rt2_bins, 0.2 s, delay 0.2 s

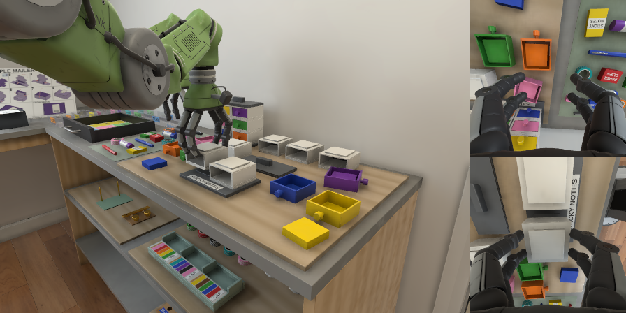R 467 51 81, 0 1 -100, -100 0 0, 71, tips 18 -44 147, 18 42 147, -18 42 147, -18 -44 147. L 560 288 109, 0 0 -100, -6 100 0, 71, tips 18 43 147, 18 -44 147, -18 -44 147, -18 44 147. Base. Camera 56 -479 275, 66 69 -32, 72 -70 -2

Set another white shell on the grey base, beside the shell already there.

0 128 123 125 128 128 128 142 128 128 128 128 128 128 128 128 128 128 128 128 128 128 128 128 128 128 109 128 128 128 128 128 128 128 128 128 128 128 128 128 128 128
